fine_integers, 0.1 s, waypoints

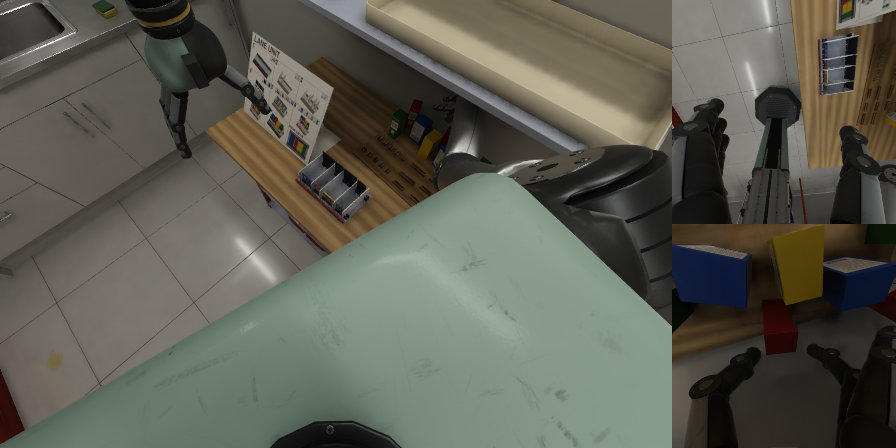R 470 -765 142, 17 -24 -96, 98 9 15, 53, tips 0 -36 145, 23 101 131, 0 34 147, -23 102 129. L 485 -40 503, 0 0 -100, 0 -100 0, 126, tips 0 76 145, 23 -74 147, 0 -74 147, -23 -74 147. Base. Head -31 66. Camera 107 -35 820, 35 -21 -91, -52 -86 0
46953,-76521,14217,19457,20852,-823,5264,0,-3611,14513,2303,10051,13108,0,3423,14686,-2303,10246,12895,48462,-3955,50277,-31400,-2,36,12610,0,7573,14487,2303,-7402,14656,0,-7403,14656,-2303,-7403,14656,0,0,0,-5426,11511

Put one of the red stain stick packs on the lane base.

47010,-76921,14121,19558,20686,-765,5305,0,-3654,14518,2303,10339,12824,0,3385,14687,-2303,10204,12928,48448,-3968,50286,-31415,-3,17,12610,0,7573,14487,2303,-7402,14656,0,-7402,14656,-2303,-7403,14656,-5,-3,1,-5403,11411
